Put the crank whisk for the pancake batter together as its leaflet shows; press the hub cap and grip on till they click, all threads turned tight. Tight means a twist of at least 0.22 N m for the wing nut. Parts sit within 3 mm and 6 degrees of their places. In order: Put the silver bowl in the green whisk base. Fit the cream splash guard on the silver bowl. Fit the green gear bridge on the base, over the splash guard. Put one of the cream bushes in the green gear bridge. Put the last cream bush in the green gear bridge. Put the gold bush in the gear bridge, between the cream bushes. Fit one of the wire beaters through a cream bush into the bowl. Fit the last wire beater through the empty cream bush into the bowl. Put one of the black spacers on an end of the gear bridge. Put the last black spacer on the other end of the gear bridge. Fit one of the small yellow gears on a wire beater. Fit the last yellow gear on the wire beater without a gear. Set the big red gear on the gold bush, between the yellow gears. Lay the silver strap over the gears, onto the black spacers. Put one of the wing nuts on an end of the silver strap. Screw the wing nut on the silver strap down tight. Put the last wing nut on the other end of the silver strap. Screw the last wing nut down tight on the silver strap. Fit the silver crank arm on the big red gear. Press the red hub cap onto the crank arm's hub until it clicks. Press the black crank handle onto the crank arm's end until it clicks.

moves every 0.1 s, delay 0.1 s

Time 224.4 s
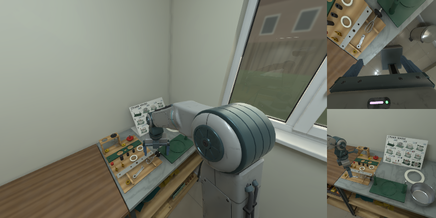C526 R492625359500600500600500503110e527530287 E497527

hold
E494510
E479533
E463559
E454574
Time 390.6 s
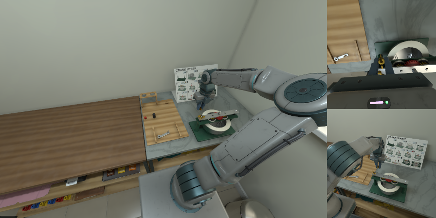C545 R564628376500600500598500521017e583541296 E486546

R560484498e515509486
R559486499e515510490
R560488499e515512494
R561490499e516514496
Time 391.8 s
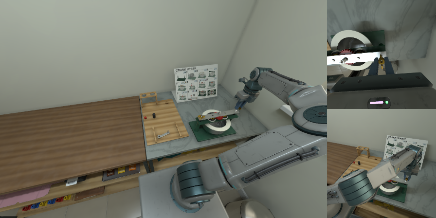C545 R622627374500600499598500521017e601556290 E486546

hold
hold
R499502500500500501500
R499504500
R500506500
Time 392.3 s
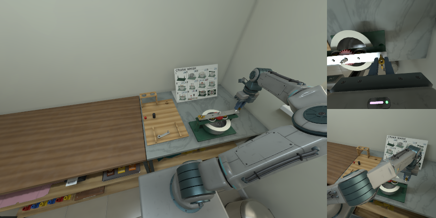C545 R622627374499600499598501521017e601556290 E486546

R500505500
R499505500
R499504500
R500505500
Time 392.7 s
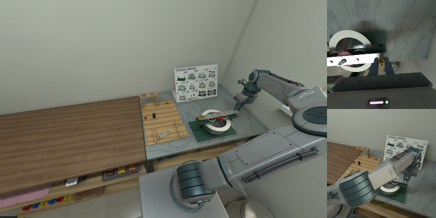C545 R622630374499600499598501521017e601557290 E486546

R500504500
R500505500
R500504500500504500500
R500503500500522500500e497496502
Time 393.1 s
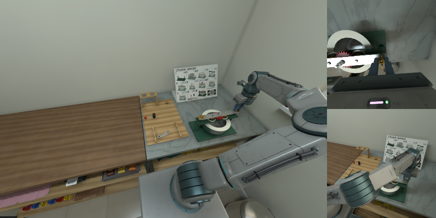C545 R622631374499600499598501521017e602558290 E486546

R500501500500542500500
R500501500500553500500e488487505
R500501500500552501500
R500501500500534501500
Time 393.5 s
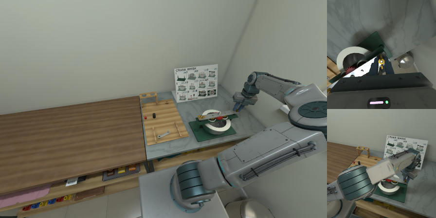C545 R622632374499600500593500463017e599554292 E486546

R500501500500514500500
hold
hold
R500501500500499500535
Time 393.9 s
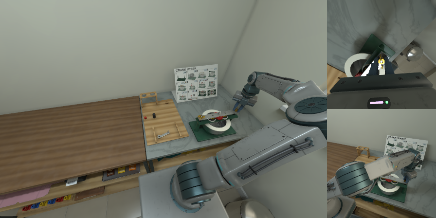C545 R622632374499600500583501444017e596552293 E486546

R502499500
R510494502
R519489504499499499500
R526492504499497499500e509512507
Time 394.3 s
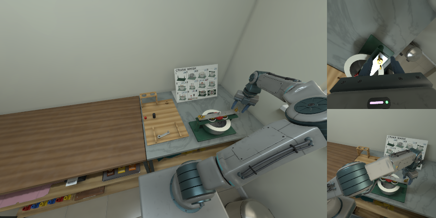C545 R625630374499600500583501445052e597552293 E486546

R527497502499493500500
R521500491500491500500
R512500480500491499500
R498500473500491499500
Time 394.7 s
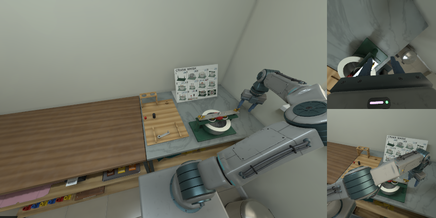C545 R633629373499600499588500453052e600557294 E486546

R486500474500491500500
R478500485500491500500
R476499500500491500500e495494495
R481500517499491500500e501504510
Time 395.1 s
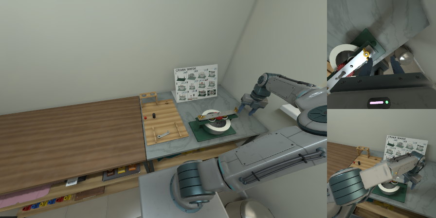C545 R628629365500600500593500464051e598552286 E486546

R490500529499491501500
R503500533500491501500
R513500531501491500500
R521501517500491500500
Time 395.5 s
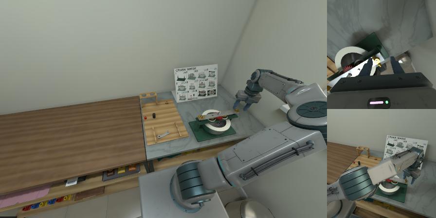C545 R626629376500600499597500477052e599555293 E486546

R524501500500491500500
R520500484500491499500
R512500474500491499500e505497476
R498500472500491499500
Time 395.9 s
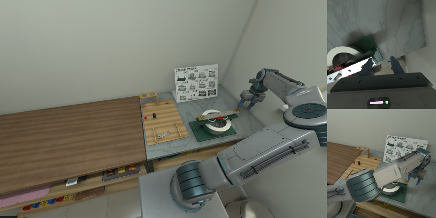C545 R634630375500600499599500490052e602560295 E486546

R486500476500491500500
R477499491500491500500
R475500507500491500500
R481500522500491500500
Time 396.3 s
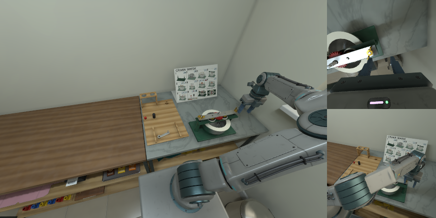C545 R628630368501600499600499502051e601556287 E486546

R490500531500491501500
R503500533500491501500e506519530
R513501527500491500500e507521526
R521501511500491500500e507516513
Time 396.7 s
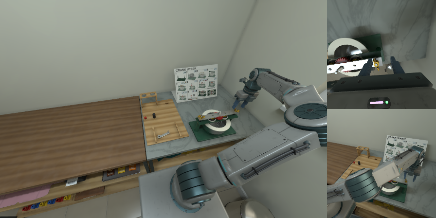C545 R627630380500600499599500515052e602559295 E486546

R524500495500492499500e507509499
R520500480500492499500
R510501472500492500500
R496500473500491500500
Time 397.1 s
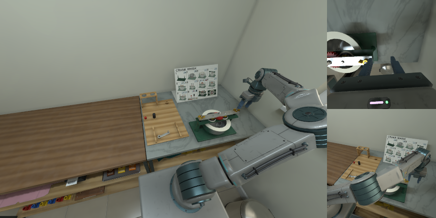C545 R634630377500600499596500527052e604564296 E486546

R484500481500491500500
R475499497500491499500
R473500511499491500500
R479500525499490500500e500507520
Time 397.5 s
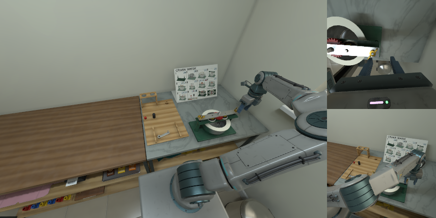C545 R628630372501600500592499539051e603559288 E486546

R489500532500491501500
R503500530500491501500
R514501521500491500500
R523501505501491500500
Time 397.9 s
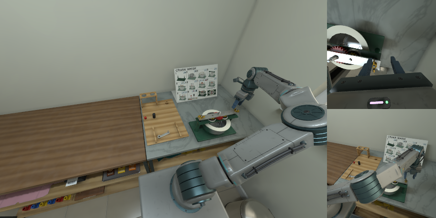C545 R625630382500600498587500550053e604563298 E486546

R526500490501492500500
R519500478501492499500
R507500473500491499500e505496473
R492500477500491500500
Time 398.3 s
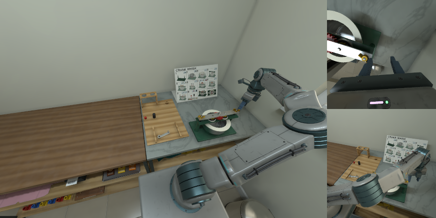C545 R633630378501600499579500561052e606566297 E486546

R480500487500491500500
R473500502500491500500
R472499514500492500500
R482500514500495500500
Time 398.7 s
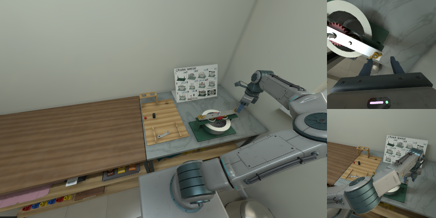C545 R627630374501600500571499570052e605563290 E486546

R491500507
hold
R500500500500500501500
hold
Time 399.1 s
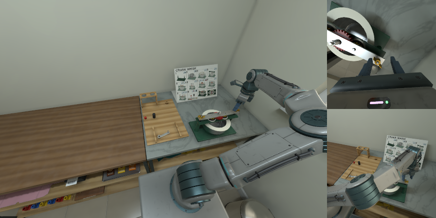C545 R622630378501600500568499573052e605562293 E486546

R500500500
hold
R500502493
R500504489
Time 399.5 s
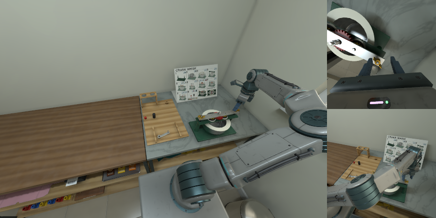C545 R622630378501600500568500573052e605562293 E486546

R500506489
R499506494
R499504498
Re502503499
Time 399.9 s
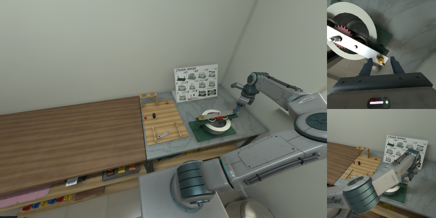C545 R622632374501600500568500573052e605562289 E486546

R499500500
R499500500500500500460
R499500500500500500460
R500500500500500500460
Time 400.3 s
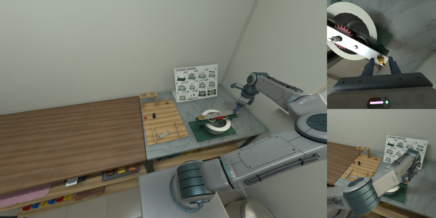C545 R622633374501600500568500573026e605562289 E486546

hold
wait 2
R500500501500508500500
R500500501500521500500
R500500501500535500500e493491503
